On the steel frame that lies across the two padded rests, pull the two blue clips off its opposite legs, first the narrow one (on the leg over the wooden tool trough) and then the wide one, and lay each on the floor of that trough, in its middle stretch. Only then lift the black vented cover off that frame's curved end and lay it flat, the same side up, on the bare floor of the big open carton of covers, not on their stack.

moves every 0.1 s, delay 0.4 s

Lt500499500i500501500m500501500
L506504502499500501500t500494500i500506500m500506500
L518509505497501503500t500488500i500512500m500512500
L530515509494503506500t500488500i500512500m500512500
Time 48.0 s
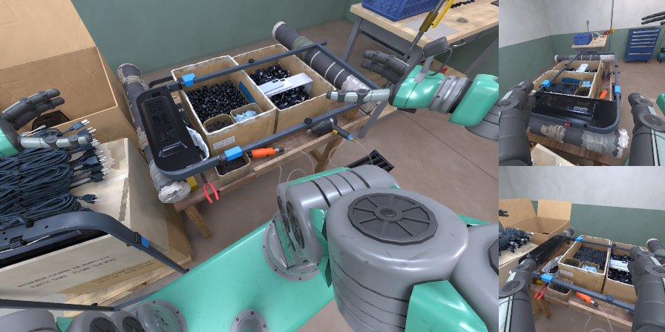C557 R553569351429522567567492574126t500425646i512574647m488574647e575535251 L398584334568522570568515428126t500575645i512426647m488426647e366544229

L540519511492504507500t500490500i500511500m500511500
L545522512491504508500t500493500i500511500m500511500
L545522513492503508500t500495500i500511500m500511500
L545521513492503508500t500495500i500511500m500511500
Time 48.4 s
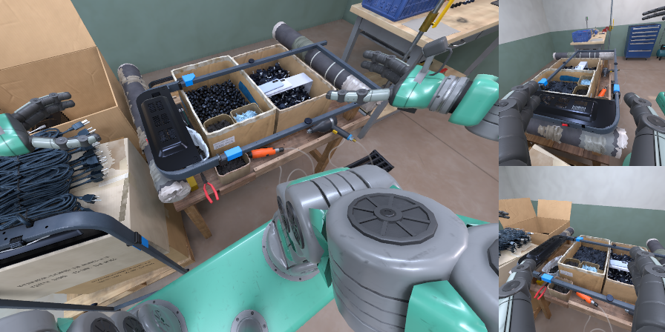C557 R553569351429522567567492574126t500425646i512574647m488574647e575535251 L402585336568525569567515428119t500569646i512432647m488432647e368543231

L545522512491503509500t500494500i500511500m500511500
L546522512491504509500t500493500i500511500m500511500
L545522513492504508500t500492500i500505500m500505500
L545522513492504508500t500491500i500505500m500505500
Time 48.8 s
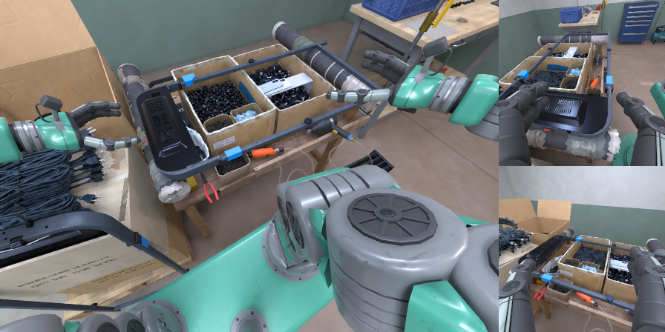C557 R553569351429522567567492574126t500425646i512574647m488574647e575535251 L422596342568542560561512422092t500557646i512448647m488448647e376537243

L545522513492503508500t500491500
L545522513492503508500t500498500i500505500m500505500
L546523513492503508500t500483498i500516498m500516498
L546523513492503508500t500499500i500500499m500500499
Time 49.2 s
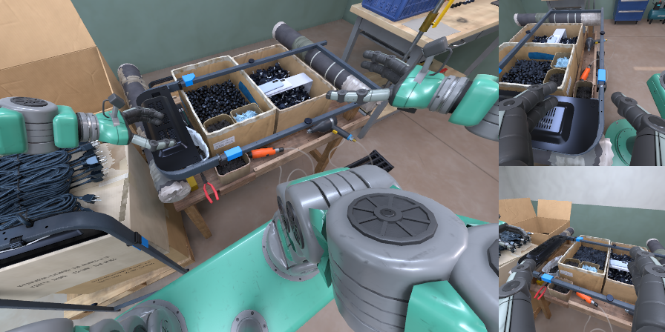C557 R553569351429522567567492574126t500425646i512574647m488574647e575535251 L442606347565558549554509417074t500549646i512458647m488458647e390530259

L545522513492503508500t500493499i500502500m500502500
L540519512493503508500t500504500i500492501m500492501
L533516510494503506500
L521510506497501503500t500503500i500496500m500496500
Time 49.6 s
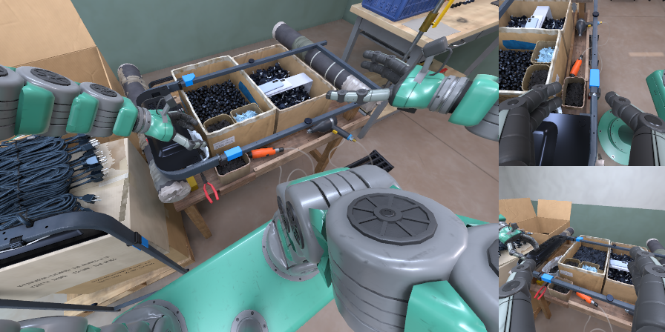C557 R553569351429522567567492574126t500425646i512574647m488574647e574535251 L462617352559571537549505413052t500537646i512468646m488468646e408527277

L508504502499500501500
L502501500
hold
Lt500499500i500501500m500501500
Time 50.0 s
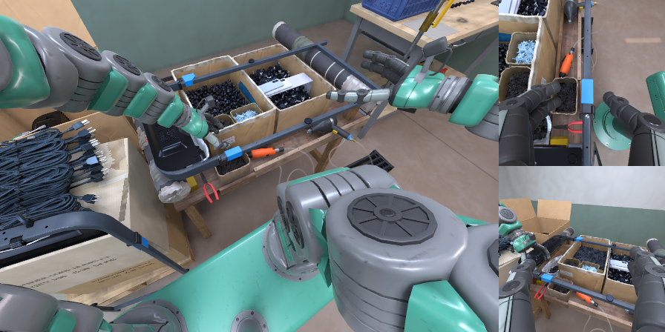C557 R553569351429522567567492574126t500425646i512574647m488574647e574535251 L478625357553581526545500410060t500539645i512462647m488462647e430526291

L501503500t500494500i500506500m500506500
L504508500500499500500t500488500i500512500m500512500
L507514500t500499500i500501500m500501500
L510519500500498500500t500487497i500510498m500510498
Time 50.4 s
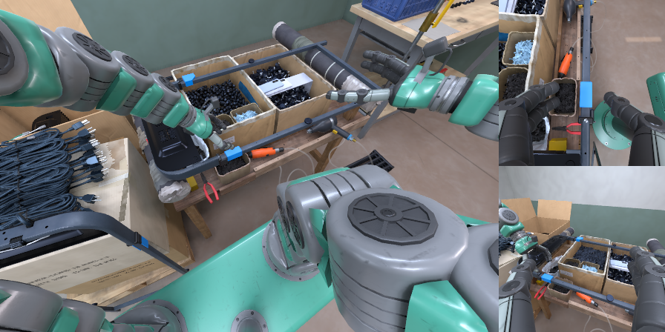C557 R553569351429522567567492574126t500425646i512574647m488574647e575535251 L479625357553581526545500411062t500540645i512461647m488461647e433527293

L511521500t500497500i500503500m500503500
L510521500500498500500t500496500i500505500m500505500
L507518501t500494500i500505500m500505500
L504515500t500478493i500517496m500517496
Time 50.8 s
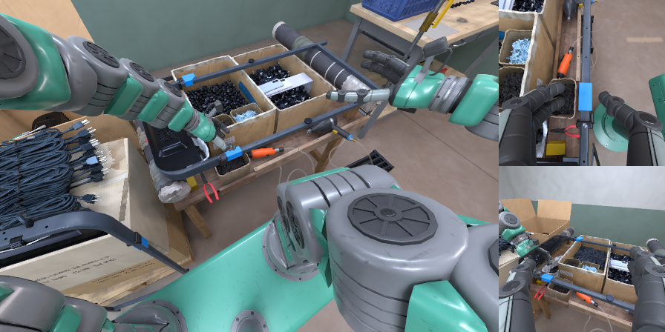C557 R553569351429522567567492574126t500425646i512574647m488574647e575535251 L481629357552581527546500411047t500532645i512468647m488468647e433528294

L501513500t500495499i500504499m500504499
L500511500t500507502i500497501m500497501
L501510500t500514504m500492502
L501512499t500516505
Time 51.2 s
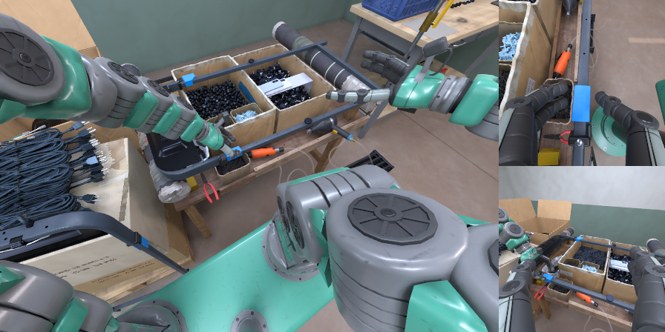C557 R553569351429522567567492574126t500425646i512574647m488574647e575535251 L485638357552581528548499412034t500525645i512474646m488474646e433534299

L501513498t500518506m500498501
L501513498t500520506
L500500500500500500500t500521507i500501500m500501500
Lt500523508
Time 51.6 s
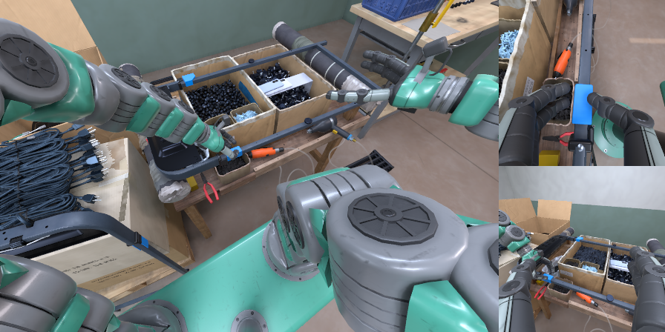C557 R553569351429522567567492574126t500425646i512574647m488574647e575535251 L485641358552580528548499412024t500516641i512475646m488475646e432536301

Lt500508503
Lt500494499m500501500
Lt500490498
Lt500493498m500501500
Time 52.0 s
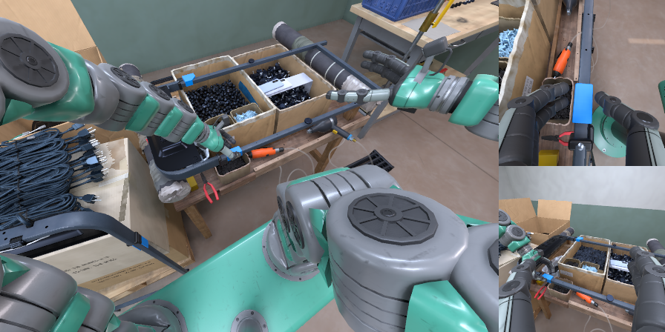C557 R553569351429522567567492574126t500425646i512574647m488574647e575535251 L485640358553580528549498413040t500532646i512475646m488474647e432536301

L500502500t500495499i500502500m500502500
L500504499i500500501m500501500
L501505499500500501500i500499500
L501505499i500499500
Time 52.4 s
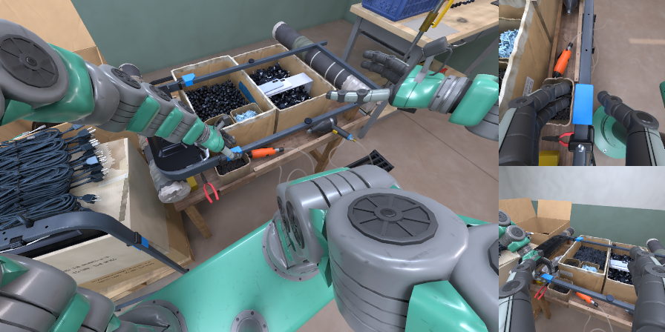C557 R553569351429522567567492574126t500425646i512574647m488574647e575535251 L485641358553580528549499413039t500531647i512475646m488474647e431537301

L500505499
L500505499500501501500
hold
hold
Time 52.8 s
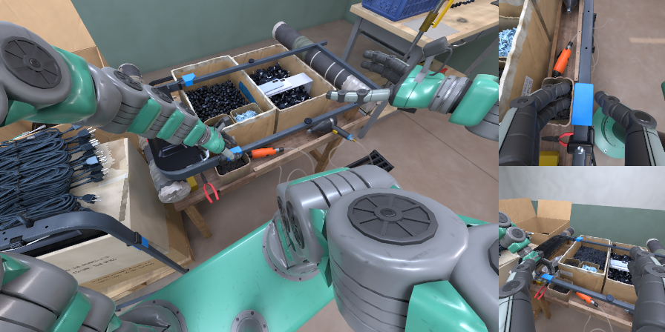C557 R553569351429522567567492574126t500425646i512574647m488574647e575535251 L485642358552581528548499413034t500526646i512475647m488476647e431537301

hold
Lt500494500i500505500m500505500
hold
Lt500494500i500505500m500505500
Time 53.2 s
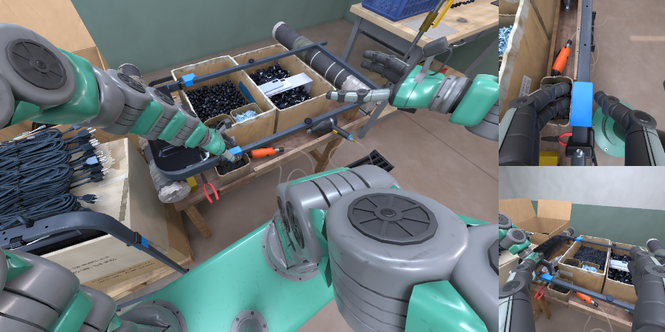C557 R553569351429522567567492574126t500425646i512574647m488574647e575535251 L485644357551581528548500412033t500526646i512475647m488476647e432538302

Lt500499500i500505500m500505500
Lt500498499i500501500m500501500
Lt500483493i500512496m500512496
Lt500469484i500522490m500523490
Lt500463479i500527487m500528487
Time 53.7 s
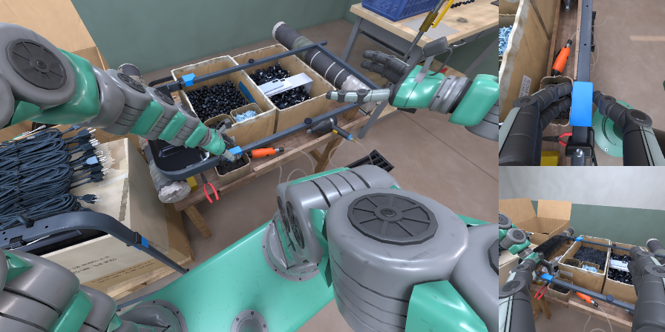C557 R553569351429522567567492574126t500425646i512574647m488574647e575535251 L485644357551581528548500412025t500522646i512479647m488479647e432538302

Lt500466480i500526488m500527487
hold
Lt500466481
Lt500466480i500527488m500528487
L499498500
L499496500
L499493500
L499489500
L499486500
L500483500
L501481501
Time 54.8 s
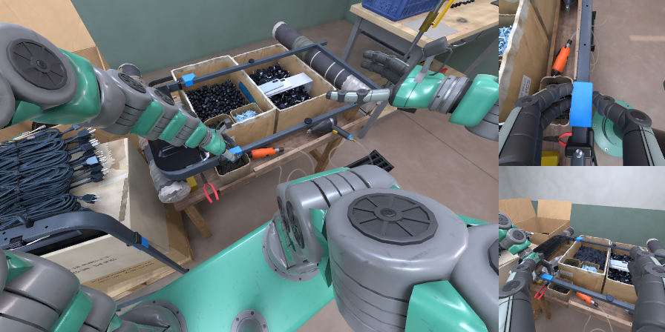C557 R553569351429522567567492574126t500425646i512574647m488574647e575535251 L485644357551581528548500412020t500519645i512482646m488481646e432538302

L500482501
L500487500
hold
hold
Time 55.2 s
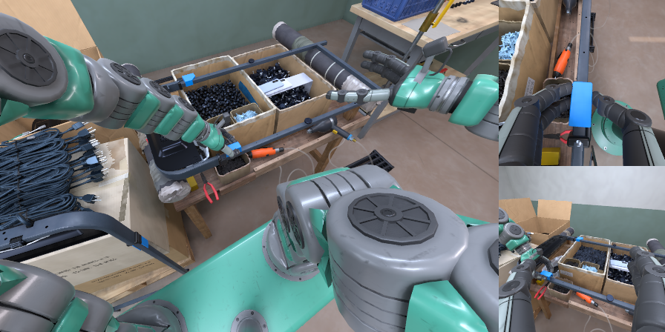C557 R553569351429522567567492574126t500425646i512574647m488574647e575535251 L485637357551581528548500412020t500519644i512481646m488481646e434534299

hold
L500500500
L504499507500499500500
L510498519500498499500
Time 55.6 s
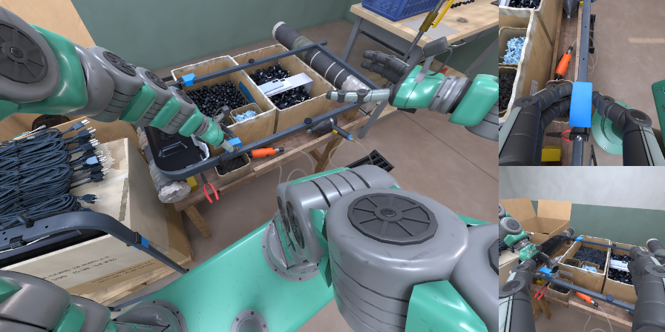C557 R553569351429522567567492574126t500425646i512574647m488574647e575535251 L485633357551581528548500412020t500519644i512481646m488481646e436531296

L517498531499498499500
L523497541499497499500
L527497547499496499500
L529501546499496499500t500466481i500528487m500529486
L530506544499496499500
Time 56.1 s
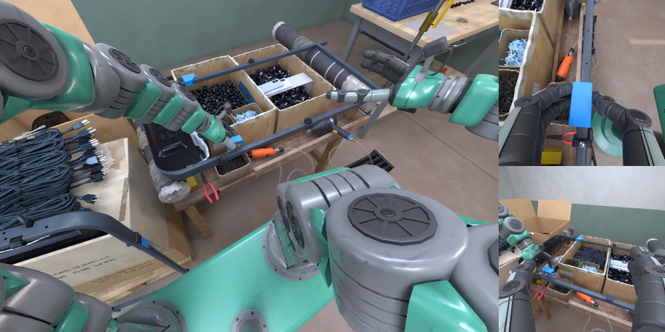C557 R553569351429522567567492574126t500425646i512574647m488574647e575535251 L487632360551581528549500413020t500519644i512481646m488481646e438531299

L532514541500497498500
L533523535500498498500
L533532528
L533538523
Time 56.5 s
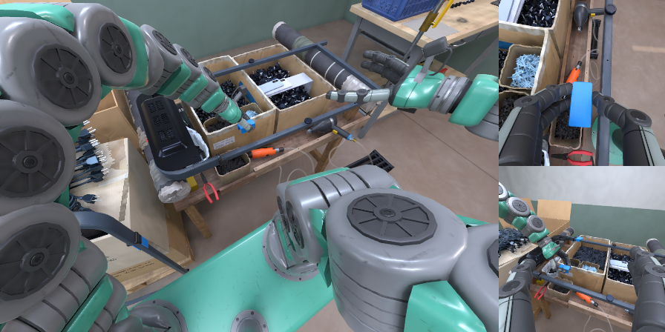C557 R553569351429522567567492574126t500425646i512574647m488574647e574535251 L498632380551582528553496415020t500519644i512481646m488481646e451535312

L532540519
L532542518
L532540519
L532542518
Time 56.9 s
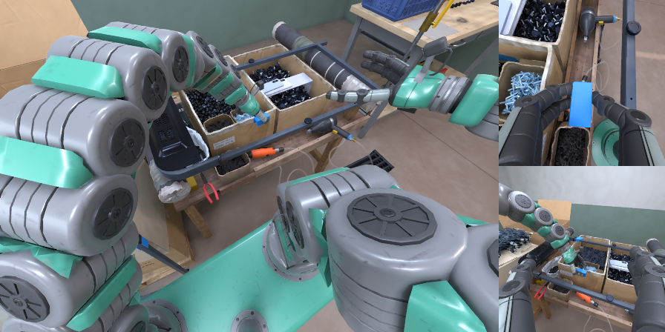C557 R553569351429522567567492574126t500425646i512574647m488574647e574535251 L513641395551582528555494416020t500519644i512481646m488481646e463548327

L531541518
L531541518
L530542517501499500500
L526539515
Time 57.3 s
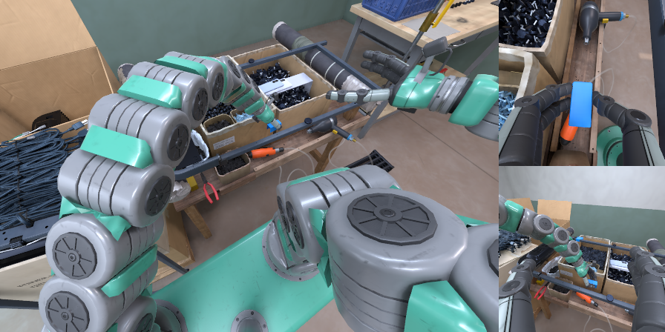C557 R553569351429522567567492574126t500425646i512574647m488574647e574535251 L527659403551581528555494416020t500519644i512481646m488481646e474564337

L519538510
L513533507
L508532504
L505525503
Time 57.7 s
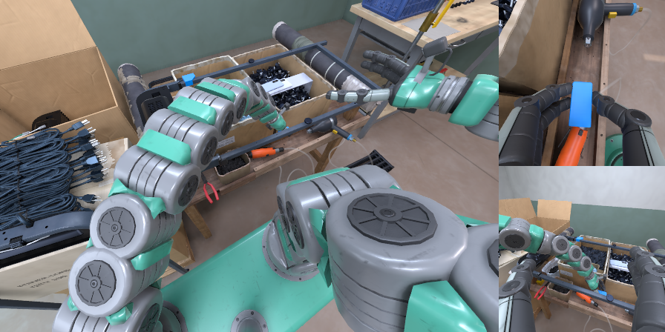C557 R553569351429522567567492574126t500425646i512574647m488574647e574535251 L541676411551581528555494417020t500519644i512481646m488481646e484583345

L502519502
L501514501
L500509500
L500505500
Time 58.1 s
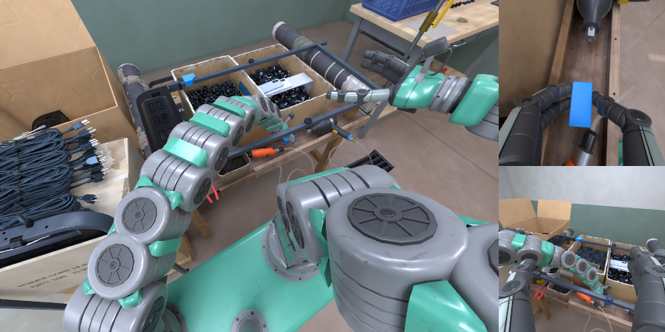C557 R553569351429522567567492574126t500425646i512574647m488574647e575535251 L547692414551581528555494417020t500519644i512481646m488481646e488598349

hold
hold
hold
L500500500500500500500
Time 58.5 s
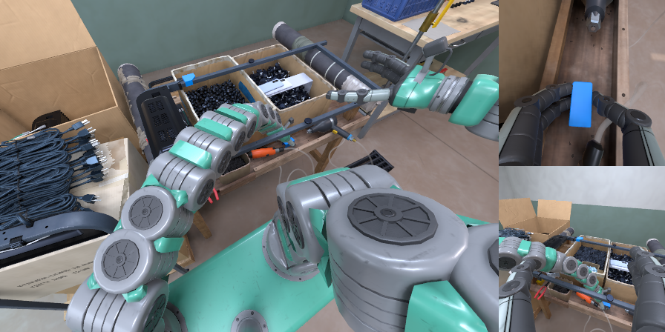C557 R553569351429522567567492574126t500425646i512574647m488574647e575535251 L548698415551581529555495417020t500519644i512481646m488481646e489603350

hold
hold
hold
L500500500500500500500
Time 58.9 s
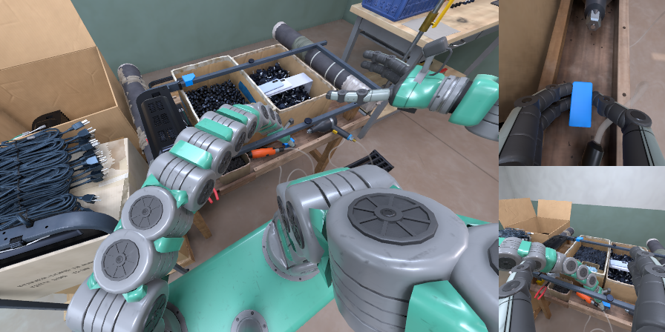C557 R553569351429522567567492574126t500425646i512574647m488574647e575535251 L548699414551581529556495417020t500519644i512482646m488481646e489604350

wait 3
Lt500475489i500521491m500521491
L499500501t500493498i500506498m500507498
L499500502t500501500i500499500m500499500
L499500502500500499500m500498500
Lt500500499i500498500m500497500
Lt500500499i500497500m500496500
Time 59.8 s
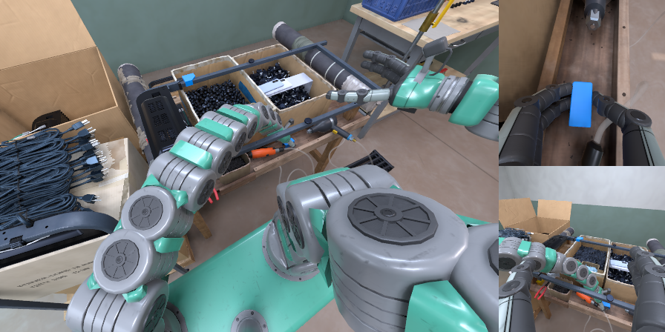C557 R553569351429522567567492574126t500425646i512574647m488574647e575535251 L548699414550581529556496417020t500519644i512481646m488481646e489603350

Lt500501499i500497500m500494500
L499500501
Lm500492501
Lm500492501
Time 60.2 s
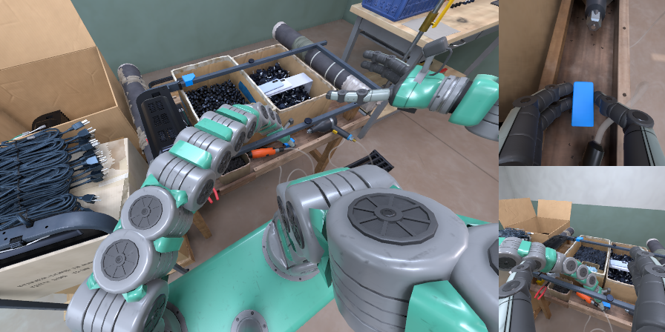C557 R553569351429522567567492574126t500425646i512574647m488574647e575535251 L548699415551581529556495417025t500523645i512480646m488482646e489604350

Lt500499500m500491502
Lm500490502
L499499502
L498497502m500489501
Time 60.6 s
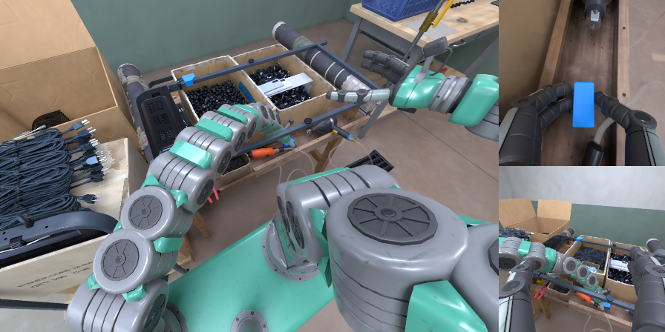C557 R553569351429522567567492574126t500425646i512574647m488574647e575535251 L548699414551581529556495417028t500524645i512477646m488481645e489604350

L497492501m500489501
L496484501m500489501
L495477500
L496474498t500501500i500499500m500501500
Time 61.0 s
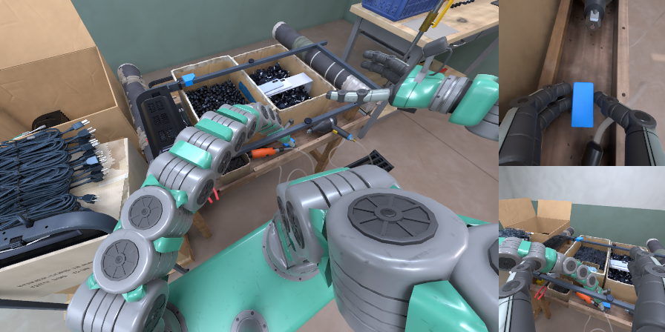C557 R553569351429522567567492574126t500425646i512574647m488574647e575535251 L548699414551581529556495417028t500524645i512477646m488480646e489604350

L496475498t500501501m500505500
L496479498t500502501
L497484499m500504500
L498492499i500499500
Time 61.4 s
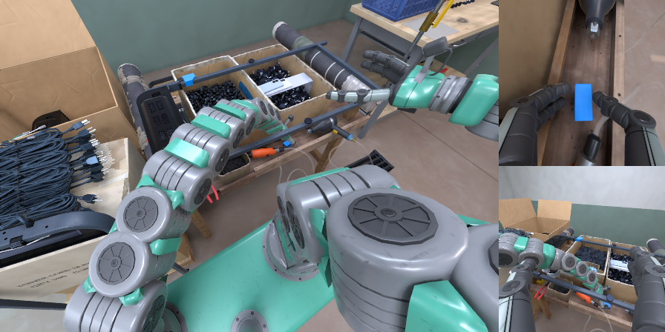C557 R553569351429522567567492574126t500425646i512574647m488574647e575535251 L547694415551581530556495417032t500523645i512477646m488471647e488598349

hold
hold
hold
hold
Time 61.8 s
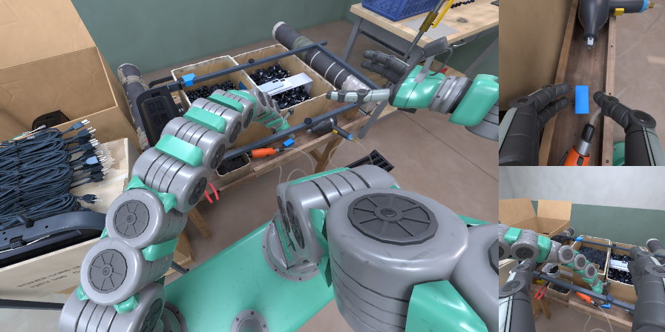C557 R553569351429522567567492574126t500425646i512574647m488574647e575535251 L545683414551581530556495417032t500525645i512476646m488475647e487590347

Rt500503500i500497500m500497500 L492489496t500503500i500497500m500497500
Rt500509500i500491500m500491500 L484477491t500507500i500494500m500494500
Rt500512500i500488500m500488500 L476465488t500506500
Rt500511500i500489500m500489500 L472458485
Rt500508499i500490499m500490499 L469457483
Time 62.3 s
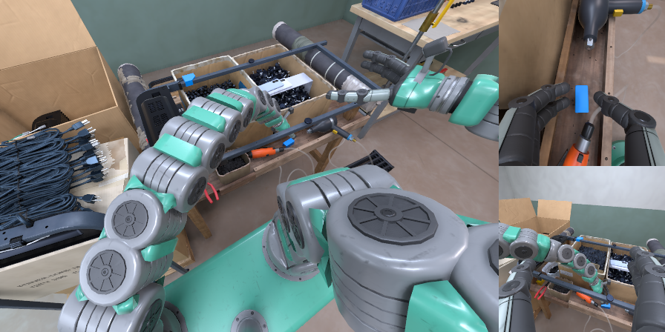C557 R553569351429522567567492574126t500425646i512574647m488574647e575535251 L545682414551581529555495417032t500525646i512476646m488476647e487589347

R498501501t500506500i500490500m500490500 L469456483
R490504508500498497500t500505500i500496500m500496500 L469455483
R481508517500496494500t500506500i500496500m500496500 L469456483
R472512526500495491500t500506501i500491500m500491500 L469456483
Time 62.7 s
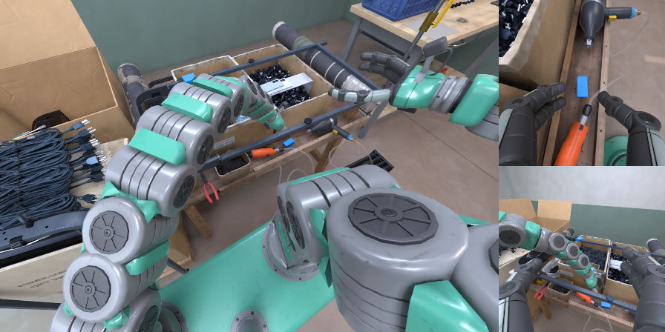C557 R553569351429522567567492574108t500437646i512562647m488562647e575535251 L536669408551581530556495417044t500531646i512470646m488470647e480574341

R466514531500495488500t500498500i500499500m500499500 L469456483
R464514532500495488500t500501500i500501500m500501500 L468458484499500501500
R465514531501495488500t500501499i500503500m500503500e495486536 L467463485499499501500
R468514530501495489500e494486536 L466467486500498501500
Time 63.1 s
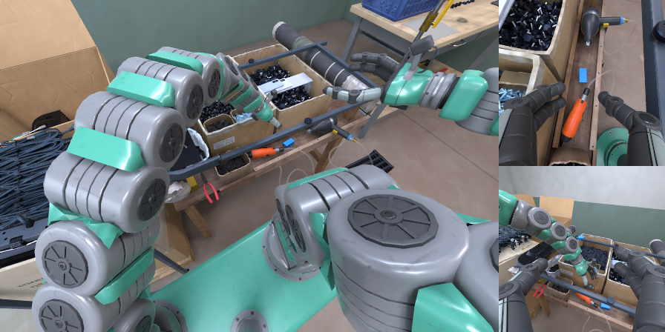C557 R550571353428524565565490575094t500443646i512554647m488554647e575534254 L524653402551580530556496417044t500531646i512470646m488470647e470556332

R469513528501495490500 L465472487500497501500
R469513527500495490500 L464475488500496501500
R470513527500496490500 L462481488500494502500
R469512527501496490500 L459484489501493502500
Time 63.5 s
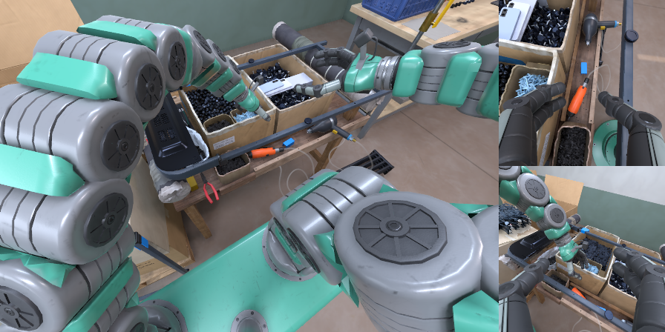C557 R534578367427537557554480582089t500446646i512552647m488552647e575530269 L508633394550581531557496418044t500532646i512470646m488470647e460541321

R470512528501496490500 L458484490502493502500
R469512528501496490500 L458487490502493503500
R468513530501495489500 L456487490501492503500
R466514530501495489500 L454486490502491503500
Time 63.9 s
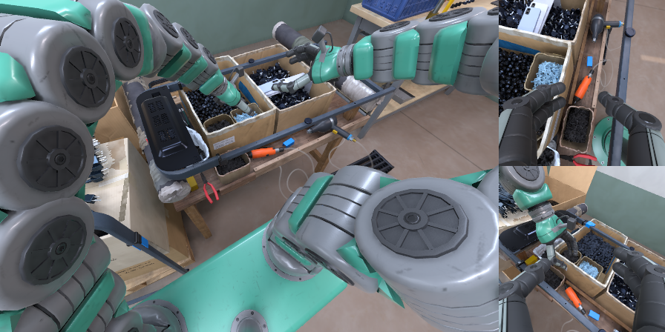C557 R520584379428548551543473586088t500447645i512552647m488552647e573525285 L493623388547581535562498422044t500532646i512470646m488470647e451532311

R465515532501495489500 L452486490502491503500
R464515533501495489500 L451485489502490503500
R462515534501494488500 L449486488502490503500
R461515534501494488500 L448486488502490503500
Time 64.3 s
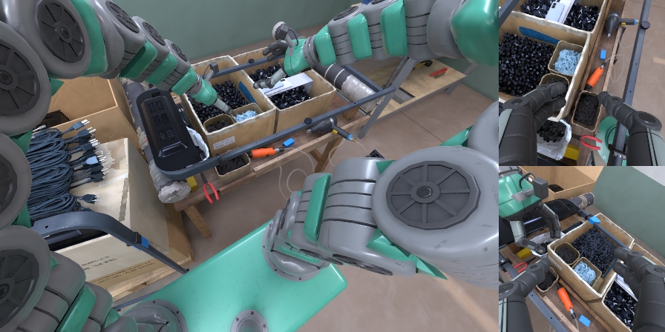C557 R507590391432558545531467589088t500447645i512552647m488552647e566521304 L474617384540581543571502429044t500532646i512470646m488470647e443526301

R461515535501494488500 L448484488502490503500
R461516534501494488500 L449484488502490503500
R461516535502494488500 L449486488502490503500
R460516534502494488500 L449486488502490503500
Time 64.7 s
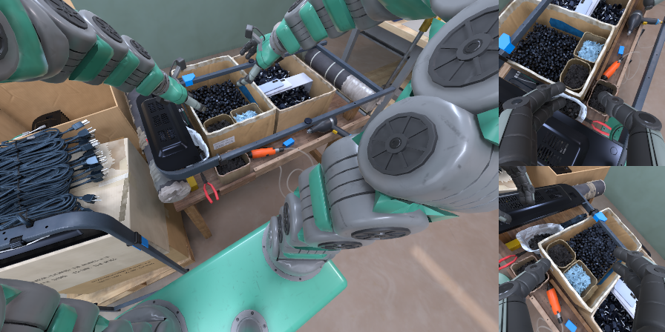C557 R491597404439569539516463592088t500447645i512552647m488552647e551518325 L452611379530581551580508441044t500532646i512470646m488470647e435521290

R460515535501494488500e440512534 L449486489502490503500
R461515534501493488500e442516533 L449486489502490503500
R461516534501493489500 L449486488502490503500
R461517535502494489500 L448486488503490503500
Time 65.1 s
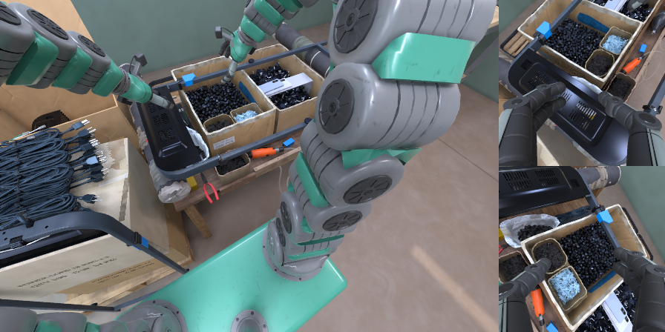C557 R475604419449580533499461592088t500447645i512552647m488552647e527518343 L429604374519579558588513454044t500532646i512470646m488470647e428517280

R461516533501494489500 L450486489503490503500
R464514532501494489500 L453487490502491502500
R466515529501494490500 L456488490502491502500
R469513526501494492500 L460488491502492502500
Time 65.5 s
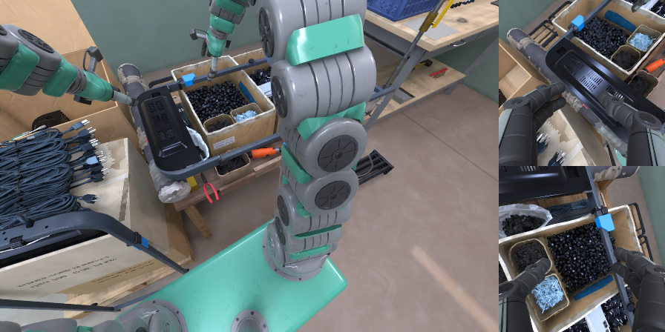C557 R458611434461588528483463591088t500447645i512552647m488552647e503525358 L406597369506578563593518468044t500531646i512470646m488470647e422514273

R471511525501495493500e478529530 L463489492502492503500
R473511524501495493500e476530529 L464490493502492503500
R475512521501496493500e476533526 L461489492502492502500
R479509520501497494500e477535523 L457487491502492502500
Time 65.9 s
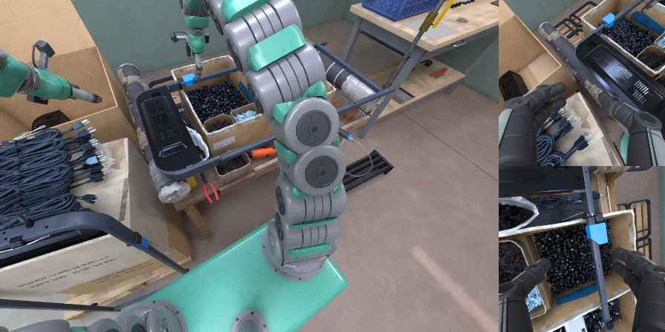C557 R442618447475593525468467589088t500447645i512552647m488552647e486538373 L385591364495575566596522482044t500532646i512470646m488470647e416513268

R486506514501498496500 L454487490502491503500
R494504506501499498500 L451487489502490503500
L449486488503490503500
L449485488503490503500
